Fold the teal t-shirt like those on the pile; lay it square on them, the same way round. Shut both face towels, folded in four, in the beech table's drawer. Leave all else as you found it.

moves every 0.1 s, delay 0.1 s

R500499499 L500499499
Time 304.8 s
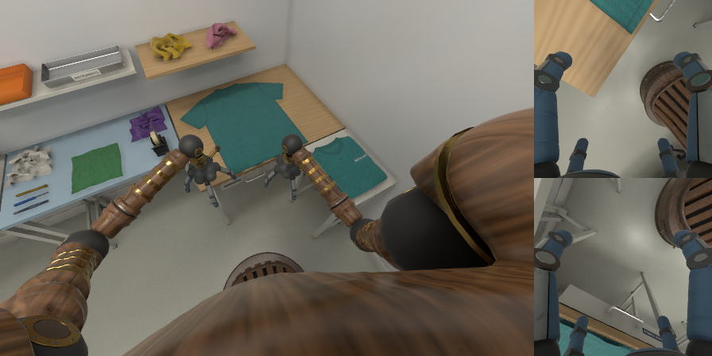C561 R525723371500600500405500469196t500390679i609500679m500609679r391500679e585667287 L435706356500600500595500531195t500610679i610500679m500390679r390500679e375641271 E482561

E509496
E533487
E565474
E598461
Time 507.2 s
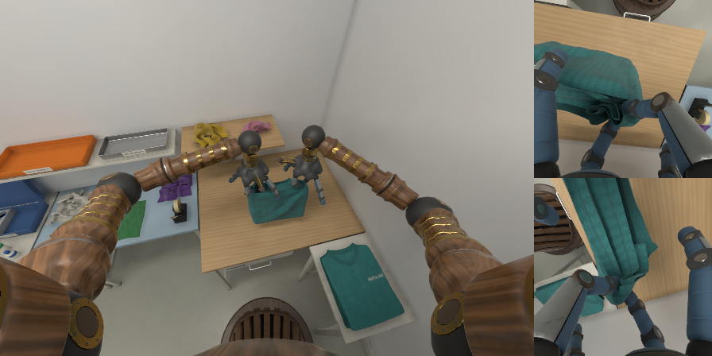C552 R541684385500600500579500561002t500486675i615500677m500507673r373500672e617628315 L486684378500600500459500409001t500511673i615500677m497490672r377500675e393617329 E500552

R502499492500502500500 L501499502500509501500
R502499492500502500500 L500499502500510501500
R501499492500502501500 L500499503500510501500
R501499492500502501500 L501498503500510500500
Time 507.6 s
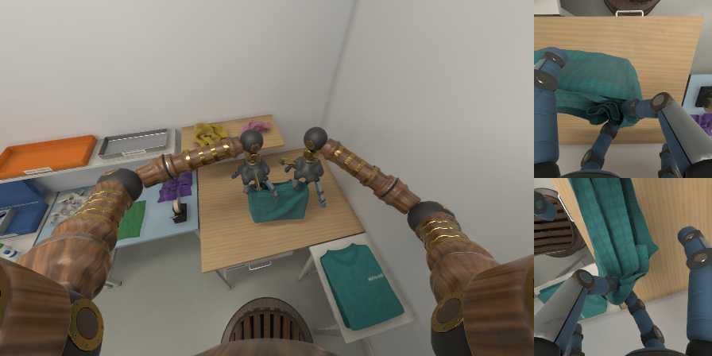C552 R542684382499600500581501559002t500486675i615500677m500507673r373500672e618630312 L486684380499600500446499416001t500511673i615500677m497490672r377500675e394615331 E500552

R502499491500502500500 L502498502500511500500
R502498491500502500500e505497499 L502499502500512501500
R502498491500503501500e508493500 L501499503500512501500e505490508
R502498492500503501500e508492500 L501498504500512501500
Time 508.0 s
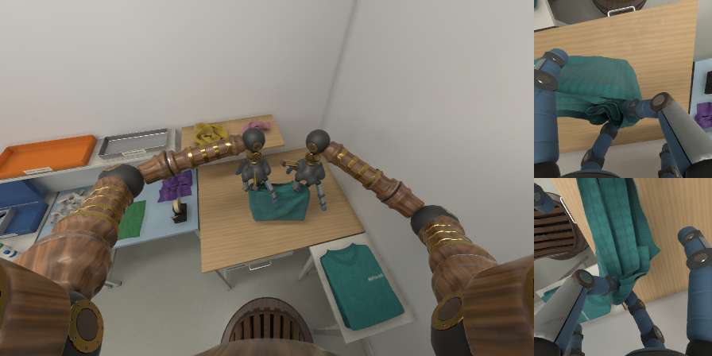C552 R543684379498600501583501556002t500486675i615500677m500507673r373500672e620631310 L487684382498600500432498427001t500511673i615500677m497490672r377500675e396613333 E500552

R502499491500502501500e507493499 L502498504500512501500
R502499490500502501500e505497497 L503499504500513501500
R502499490 L502499504501513501500
R501499490500500501500 L502499503501513502500
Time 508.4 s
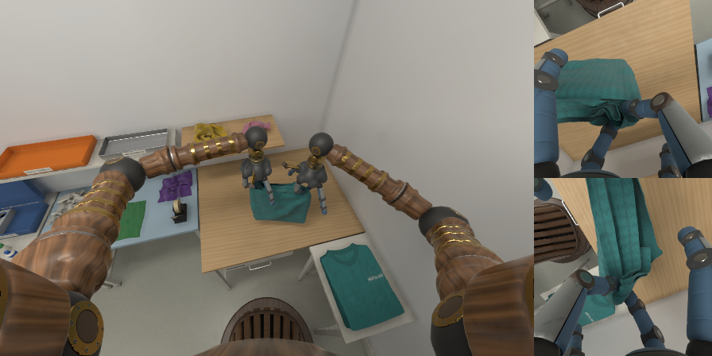C552 R544684376496600501585503553002t500486675i615500677m500507673r373500672e624629307 L488684384496600500419497441001t500511673i615500677m497490672r377500675e398609336 E500552

R500499489 L503499504500513502500
R500499489501499501500 L504499505500514502500
R500499489501499501500 L503499505501514502500
R500499488501499501500 L504498504501514502500
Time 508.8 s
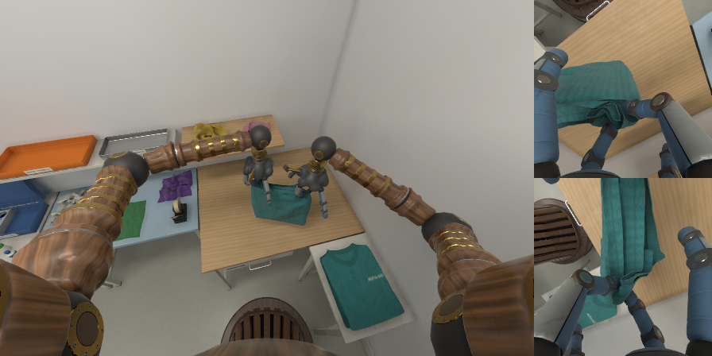C552 R544684372495600502584503554002t500486675i615500677m500507673r373500672e626631304 L490684387494600501409495459001t500511673i615500677m496490672r377500675e401606339 E500552

R499499488501499501500 L505498505500514502500
R499499489501499501500 L505499505500514502500
R499499489501499501500 L505499505501515502500e510490508
R498499488501498501500e504500496 L506499505501515502500e510490508
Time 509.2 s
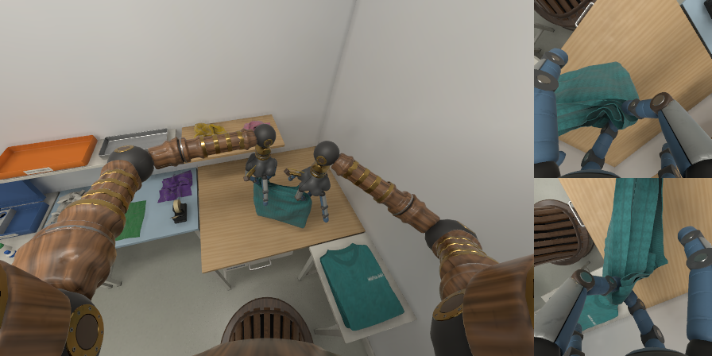C552 R544684367493600504584504555002t500486675i615500677m500507673r373500672e627633299 L492684389491600503402492480001t500511673i615500677m496490672r377500675e404603342 E500552

R498499488501497501500 L505499504501514502500e510492506
L503499502501508501500
R499499496
L498499499500500500500
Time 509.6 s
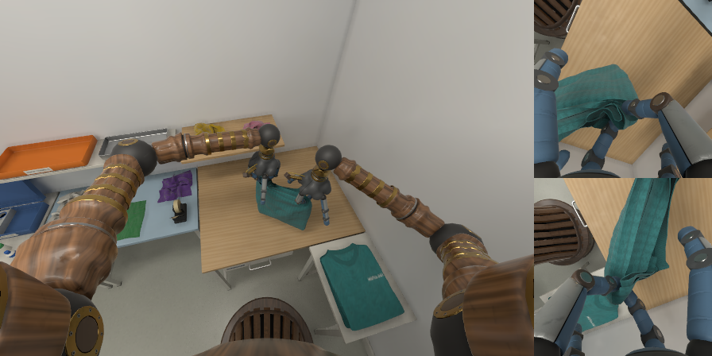C552 R543684364491599505582504557002t500486675i615500677m500507673r373500672e629634296 L494684391490599506401490496001t500511673i615500677m496490672r377500675e407599344 E500552

hold
L499499499500501500500
R499499495501498500500 L502499500501506501500
R498499490503497500500 L506499503501512502500
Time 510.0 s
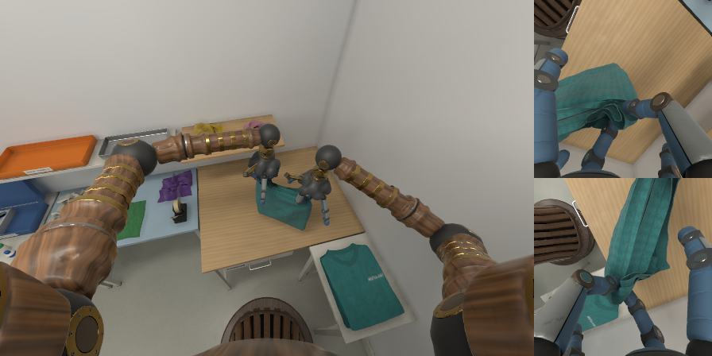C552 R543684364491599505582504557002t500486675i615500677m500507673r373500672e630634296 L495684391490599506401490498001t500511673i615500677m496490672r377500675e408599344 E500552

R497499487503496501500 L508499504501515503500
R497498487503496501500 L509498504502515503500
R497499488503496500500 L508498505502514503500
R495499488502496500500 L508499505502514503500
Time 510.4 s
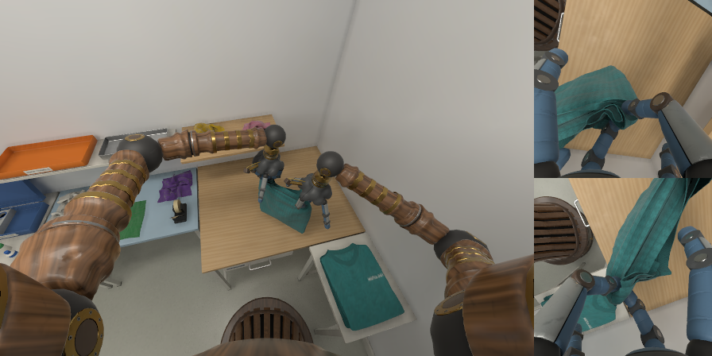C552 R542684359490599509578502562002t500486675i615500677m499507673r373500672e631635292 L498684394487599510403485519001t500511673i615500677m496490672r377500675e412597346 E500552

R495499489502496500500 L508500504502515502500
R494499489503496500500 L508499504502515502500e511492505
R493499489504496500500 L509498504502515503500e512491505
R494499489504496499500 L510498503502514503500e512493504
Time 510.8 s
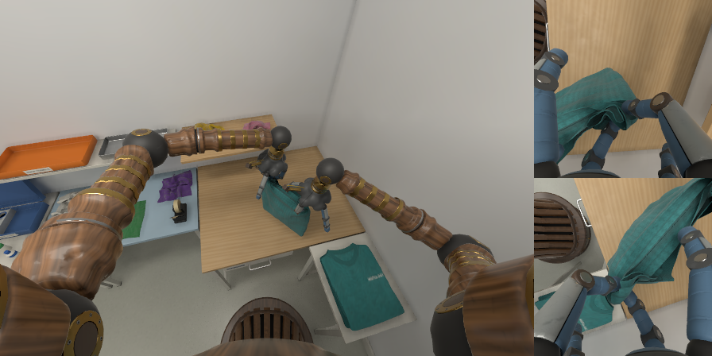C552 R540684355489599513574500567002t500486675i615500677m499507673r373500672e633635289 L503684397486598515410481540001t500511673i615500677m496490672r377500675e416594348 E500552

R494499489503496499500 L510499503502514502500e510495503
R493499490503497499500 L510499503503514502500e510495503
R492499491504497499500 L509499503503513502500
R491499492504497499500 L509499502503513502500
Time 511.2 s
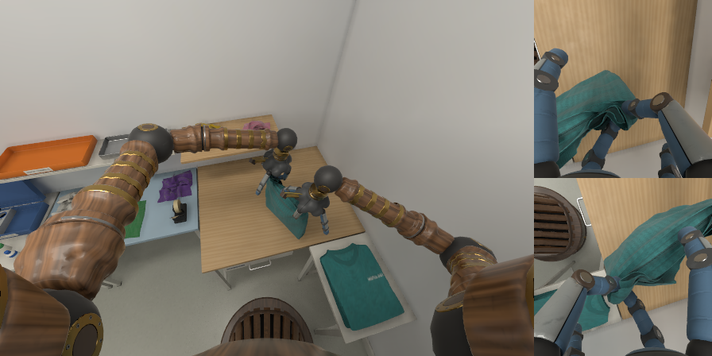C552 R537684351489598518571495571002t500486675i615500677m499507673r373500672e633636288 L507684399486597522422476558001t500511673i615500677m496490672r377500675e421591350 E500552

R491499492503497498500 L510499501503513502500
R491499491503498498500 L510499501503513502500
R491499492504498498500 L510499501503513501500
R491499493504498498500 L510499501504512501500
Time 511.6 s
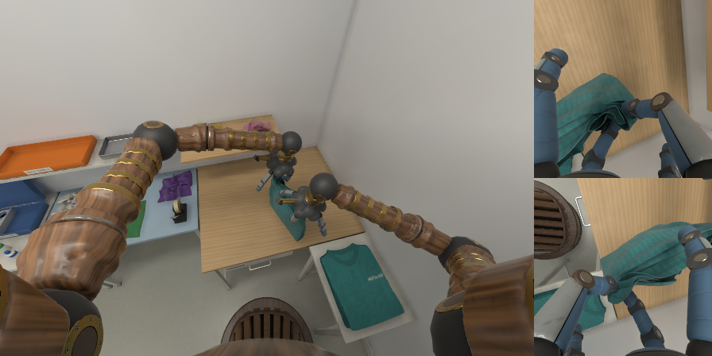C552 R534684348491597523568489573002t500486675i615500677m499507673r373500672e632636288 L513684400488595528436471571001t500511673i615500677m495490672r377500675e424589351 E500552

R491499493504498498500e496498508 L510499500504512501500
R490500494503499498500 L510499500503512501500
R490499495503500497500 L509498501503511501500
R490499496503501497500 L509499500504510500500e505495502
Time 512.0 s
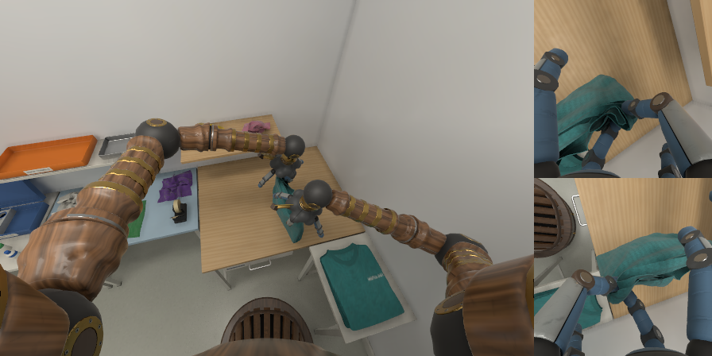C552 R530684347493596528566483573002t500486675i615500677m499507673r373500672e631636290 L518684401492594534450466580001t500511673i615500677m495491672r377500675e426588351 E500552

R490499496502502497500 L509499499504510500500
R489499495502502498500 L509499499503510500500
R489499496502502498500 L508499499503510500500
R490499496502502497500 L508499498503510500500
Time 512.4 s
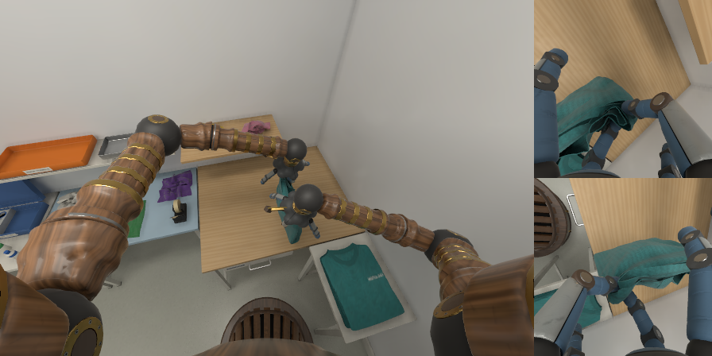C552 R526684346497595532567478571002t500486675i615500677m499507673r373500672e626638294 L522684401497592540463462585001t500511673i615500677m495491672r377500675e428586352 E500552

R491499497502502497500m501474480 L508499498503509500500
R491499498 L507499498503508500500
R494499498501501499500 L504499498502505500500
hold
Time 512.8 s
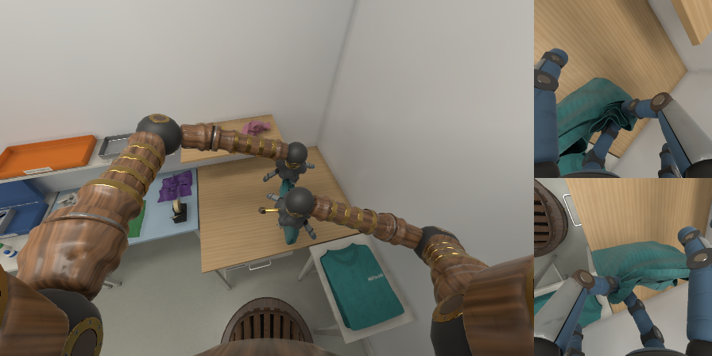C552 R523684345501594534568475568002t500486675i615500677m499507673r373500672e621640297 L526684401502590543474459587001t500511673i615500677m495491672r377500675e428585352 E500552

hold
hold
B500500499
B500501494
B499504486
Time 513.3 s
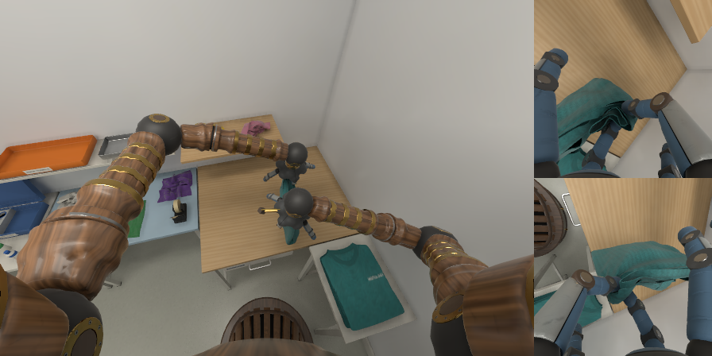C552 R523684345502594534569474568002t500486675i615500677m499507673r373500672e620641298 L526684401502590544474458587001t500511673i615500677m495491671r377500675e428585352 E500552

B498506477
R498499498 B498508469
B498509461
B497511454
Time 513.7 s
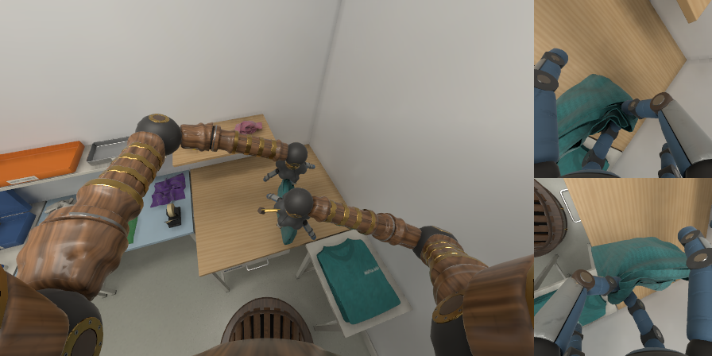C552 R523684345502594534569474568002t500486675i615500677m499507673r373500672e620641298 L526684401502590543474458587001t500511673i615500677m495491671r377500675e428585352 E500552

B497513447
B497515441
B497516435
B496517431
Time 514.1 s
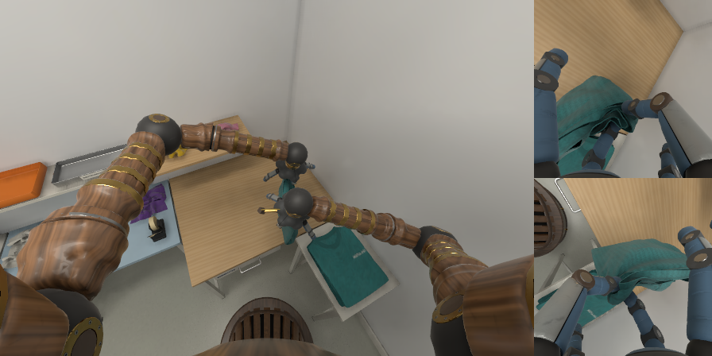C552 R523684345502594534569474568002t500486675i615500677m499507673r373500672e620641298 L526684401502590543474458587001t500511673i615500677m495491671r377500675e428585352 E500552

B496517427
B496518423
B496519420
B496520419
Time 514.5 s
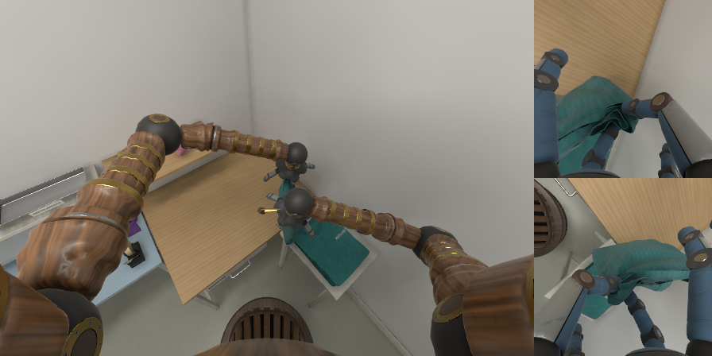C552 R523684345502594534569474568002t500486675i615500677m500507673r373500672e620641298 L526684401502590543474458587001t500511673i615500677m495491672r377500675e428585352 E500552

B496520419
B496520419
B496520420
B496519422
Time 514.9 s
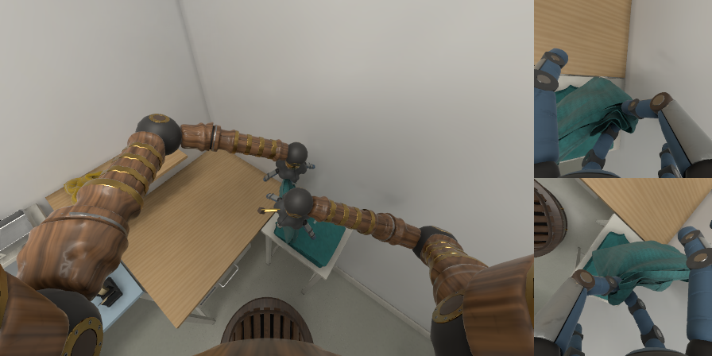C552 R523684345502594534569474568002t500486675i615500677m500507673r373500672e620641298 L526684401502590543474458587001t500511673i615500677m495491671r377500675e428585352 E500552

B496518424
B496517428
B496516433
B497515438
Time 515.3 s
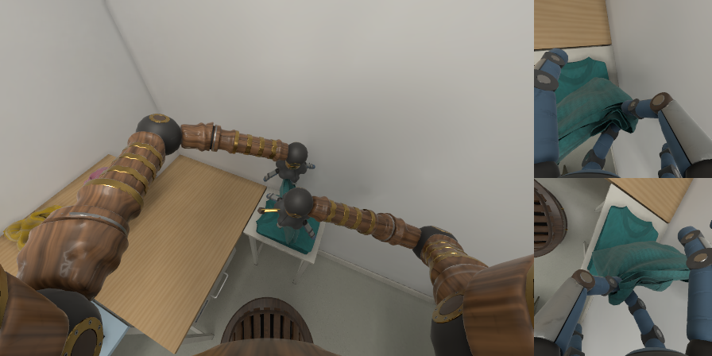C552 R523684345502594534569474568002t500486675i615500677m501507673r373500672e620641298 L526684401502590543474458587000t500511673i615500677m495491671r377500675e428585352 E500552

B497514444
B497512451
B498510458
B498509465
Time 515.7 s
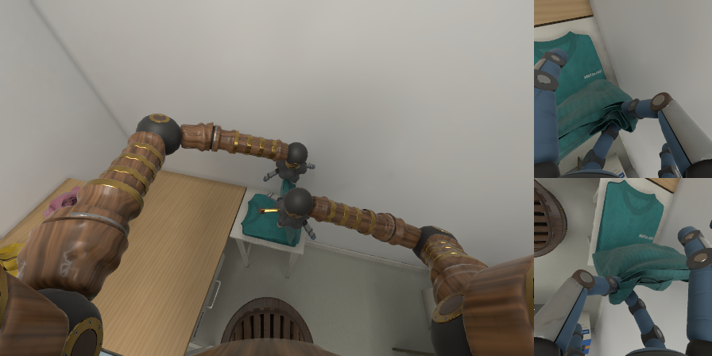C552 R523684345502594534569474568002t500486675i615500677m501507673r373500672e620641298 L526684401502590544474458587000t500511673i615500677m495491671r377500675e428585352 E500552

B498507473
B499504481
B500502490
hold
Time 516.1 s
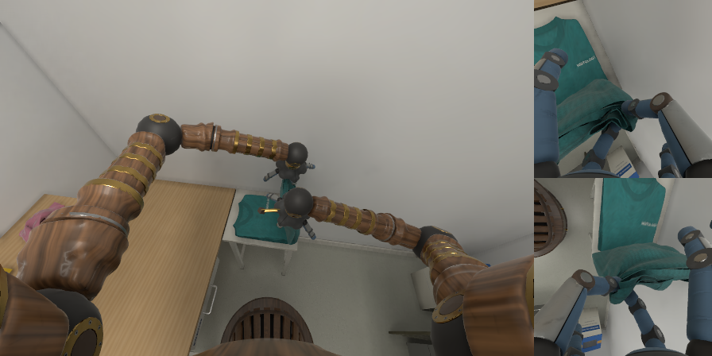C552 R523684345502594534569474568002t500486675i615500677m501507673r373500672e620641298 L526684401502590544474458587000t500511673i615500677m495491671r377500675e429585352 E500552

hold
hold
hold
R499499498
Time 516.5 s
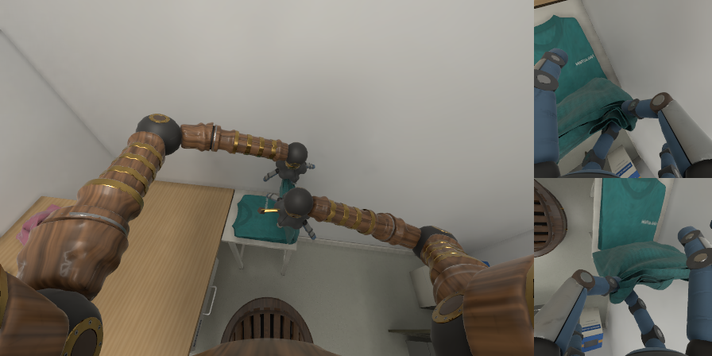C552 R523684345502594534569474568002t500486675i615500677m501507673r373500672e620641298 L526684401502590544474458587000t500511673i615500677m495491671r377500675e428585352 E500552

hold
hold
hold
hold
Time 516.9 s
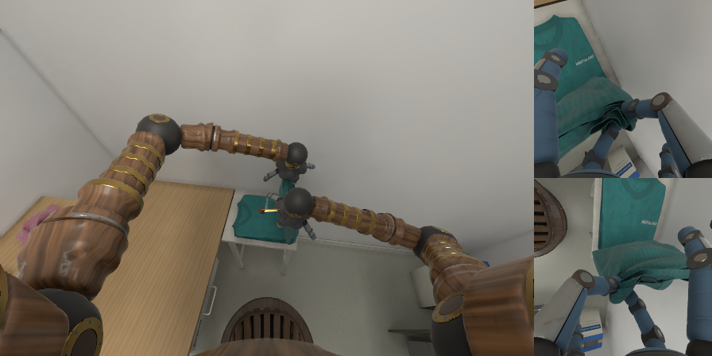C552 R523684345502594534569474568002t500486675i615500677m501507673r373500672e620641298 L526684401502590544474458587000t500511673i615500677m495491671r377500675e428585352 E500552

hold
hold
hold
R502499501500501500500 L504499501500501500500
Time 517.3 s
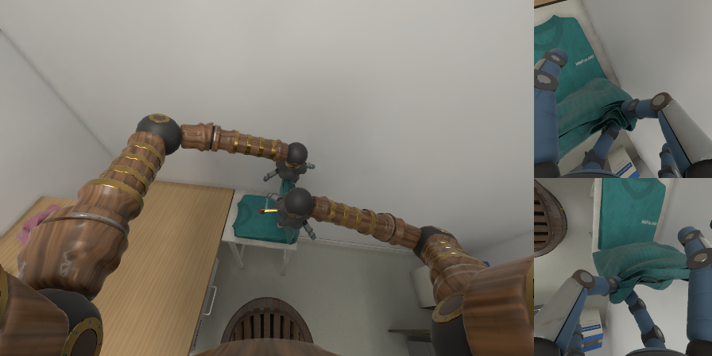C552 R523684345502594534569474568002t500486675i615500677m501507673r373500672e620641298 L526684401502590544474458587000t500511673i615500677m495491671r377500675e428585352 E500552

R504499504500502500500 L510499504500502500500
R506500506500503500500 L513500505500503500500
R506501506500503500500 L513500505500503500500
R506501505500503500500 L512500505501503501500
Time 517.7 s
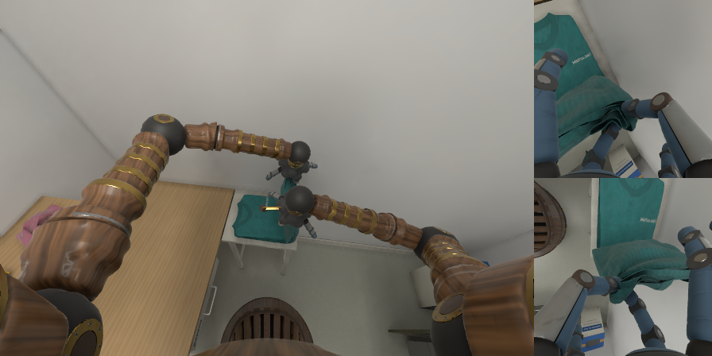C552 R525684347503594534571474566002t500486675i615500677m501507673r373500672e621641297 L530684403503590543477459588000t500511673i615500677m495491671r377500675e432585352 E500552

R505500504501503500500 L511500505501503501500
R505501504501503501500 L511501504501503500500
R505502504500503501500 L511501504501503500500
R504502505500503500500 L511502504500503500500
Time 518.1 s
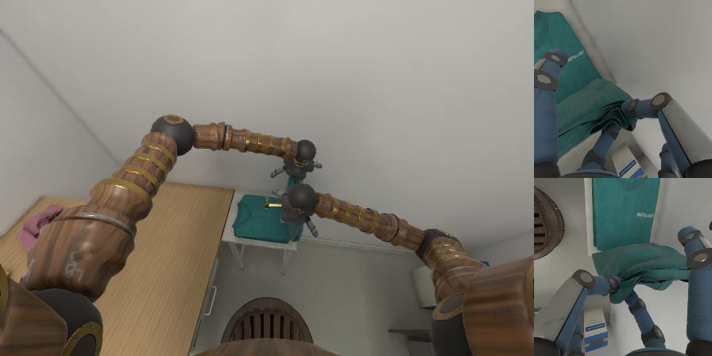C552 R528685350503594534574475563002t500486675i615500677m501507673r373500672e622641295 L536685405504590543481458589000t500511673i615500677m495491671r377500675e437586352 E500552

R504502505500503500500 L511502504500504500500
R504503504500503500500 L509503504501504500500
R504504503500503500500 L509503503501503500500
R503504503501503500500 L509504501500503500500
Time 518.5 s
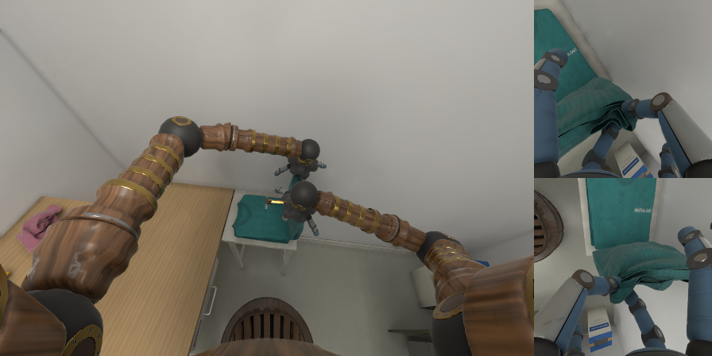C552 R530686353505594534577475559002t500486675i615500677m501507673r373500672e622642294 L541686408505590543486458589000t500511673i615500677m495491671r377500675e442587352 E500552

R503505502501503501500e502499498 L508505501500503500500e512502499
R502509502500502501500 L507509501501503500500
R503512502500502500500 L507512502501502501500
R502515502500502500500 L507515501500502501500
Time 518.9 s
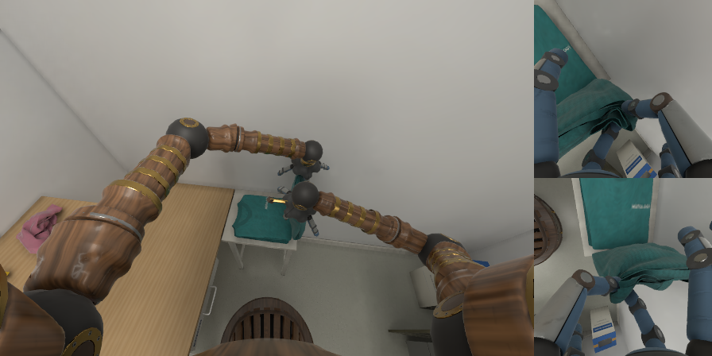C552 R532690355505594534579476556002t500486675i615500677m501507673r373500672e623642292 L545690409507590543490457590000t500511673i615500677m495491671r377500675e447588352 E500552

R502516502500502501500 L506515501501502500500
R501516501500502501500 L504516501501502500500
R499515500 L501515500
R497514499e500501499 L498513500
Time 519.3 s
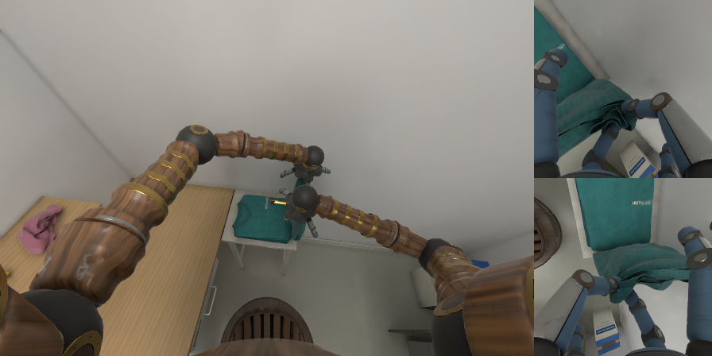C552 R533697356505594534581476553002t500486675i615500677m501507673r373500672e623644289 L548697410507590543493457590000t500511673i615500677m495491671r377500675e451593350 E500552

R495512499e499500502 L494512500
R492511500501499500500 L489511500500499500500
R488511500500498500500 L485511501
R485510499 L483510501500499499500
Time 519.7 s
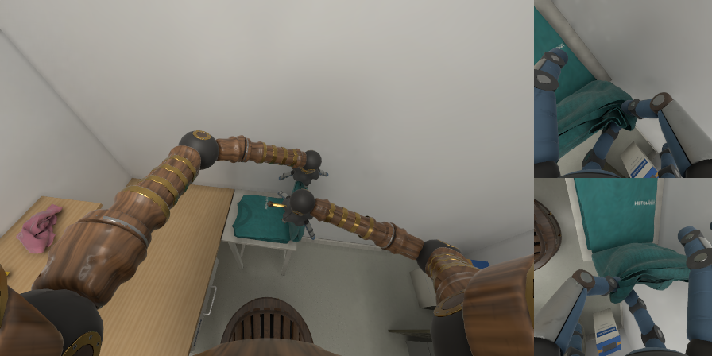C552 R532703357505594534581476553002t500486675i615500677m501507673r373500672e622645289 L546703411506590543493457590000t500511673i615500677m495491671r377500675e451596349 E500552

R484510500500498500500 L481510501500499499500e490504500
R483510500 L480510502501499499500
R483510500500499499500 L480509502501499500500
R484510500500498499500 L480510501500498500500
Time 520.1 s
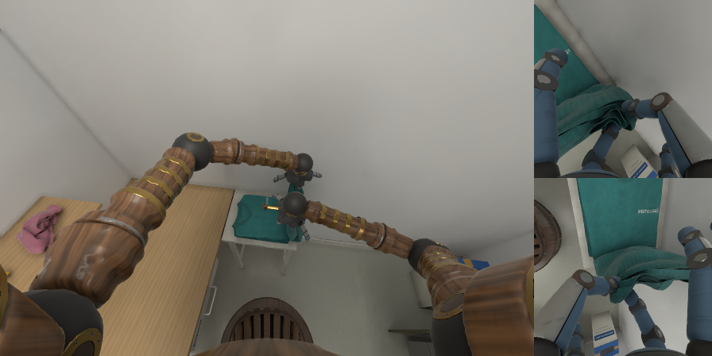C552 R526708357505594534580476555002t500486675i615500677m501507673r373500672e617647291 L539708412507590544491457590000t500511673i615500677m495491671r377500675e446598349 E500552

R484510500 L482510501
R485509500e489503506 L482510501500499499500
R486510500500499500500e490502507 L483510501500499499500
R486510500500498500500 L483510500500498500500
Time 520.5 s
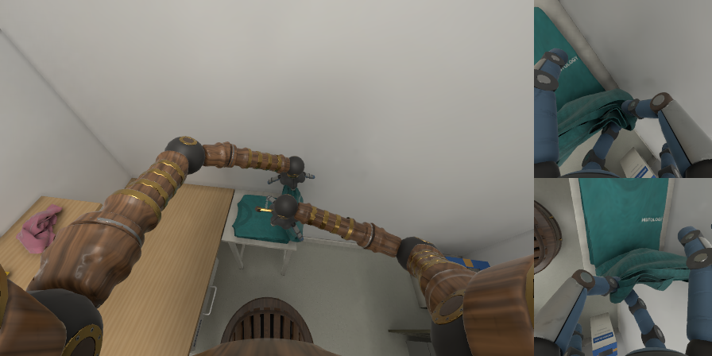C552 R519713358505594534579476556002t500486675i615500677m501507673r373500672e611650293 L531713413506590544489457590000t500511673i615500677m495491671r377500675e440601348 E500552

R486510499500498500500 L482510500500498500500
R486509499501498500500 L483509500
R487509499 L484509501500499499500
R491505499500499500500 L489505500
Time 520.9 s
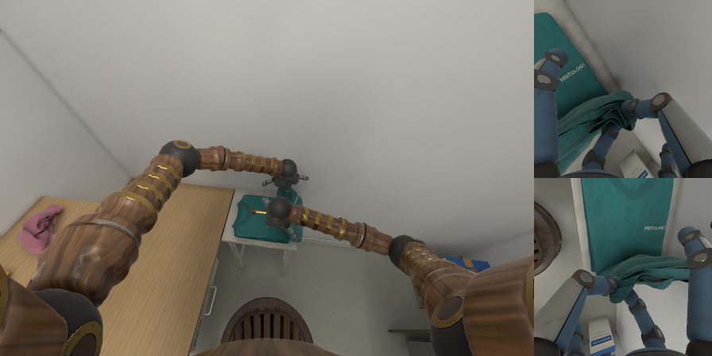C552 R513718359504594534577475559002t500486675i615500677m501507673r373500672e606651295 L524718413505590544487457589000t500511673i615500677m495491671r377500675e435604347 E500552

hold
hold
hold
R494504500500499500500 L493503500
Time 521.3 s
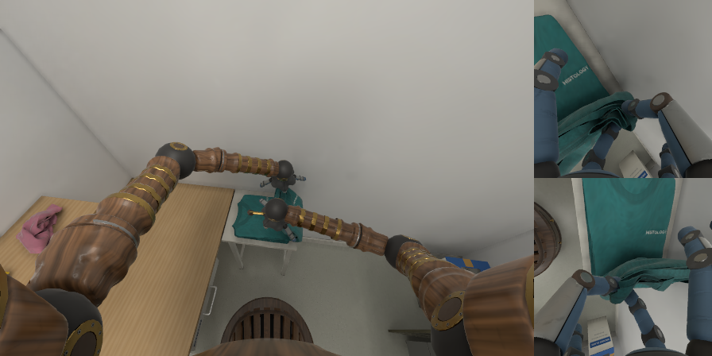C552 R511719359504594534577475559002t500486675i615500677m501507673r373500672e605652295 L521719414506590544486458589000t500511673i615500677m495491671r377500675e434605347 E500552

R488508500 L485508501500499500500
R485510500500499499500e487502507 L481510502500498500500e494504498
R484510500500498499500e488501507 L482510501500498499500e494504498
R485510500e488502505 L483509501
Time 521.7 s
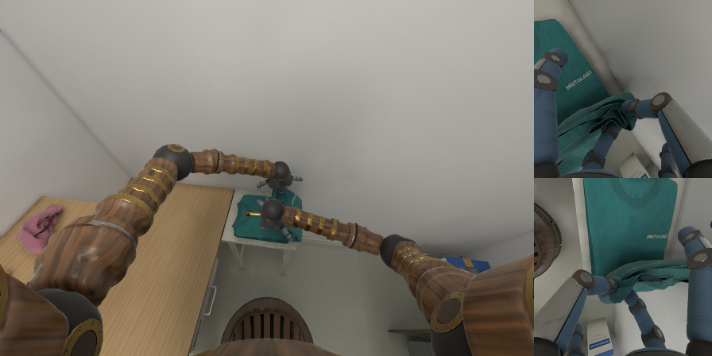C552 R507723359504594534576475560002t500486675i615500677m501507673r373500672e601653297 L516722414505590544484458589000t500511673i615500677m495491671r377500675e431606346 E500552

R486509499500498500500e488503504 L483510500500499500500
R486509499e488502504 L484509500500499500500
R486510499501499500500 L484509500500499499500
R487510500501499500500 L483509501
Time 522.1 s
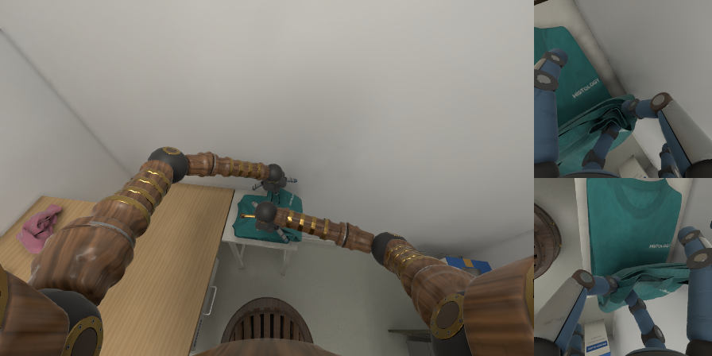C552 R501727360504594534574475562002t500486675i615500677m501507673r373500672e596654299 L510727415505590543482458589000t500511673i615500677m495491671r377500675e427608345 E500552

R486510500 L483510501501499500500
R486510500500499500500 L484510501
R486510500 L484510501500499500500
R486509500500499500500 L485509501
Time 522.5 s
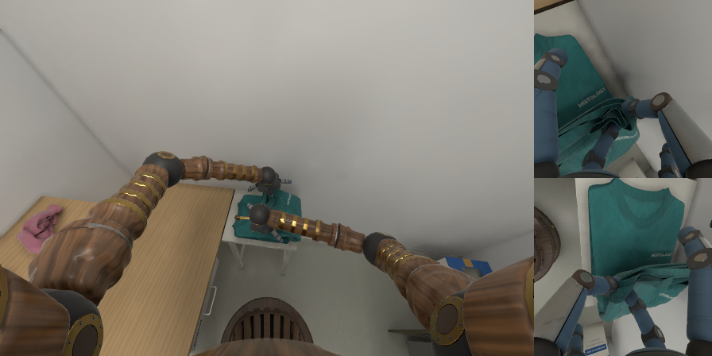C552 R495732360504594534573474563002t500486675i615500677m501507673r373500672e590656300 L502732416505590544481458588000t500511673i615500677m495491671r377500675e423611343 E500552

R487509500e487500506 L485509500
R487509499500499500500e488500507 L485509500500499500500
R487509500e487500505 L485509501
R487509500 L486509500
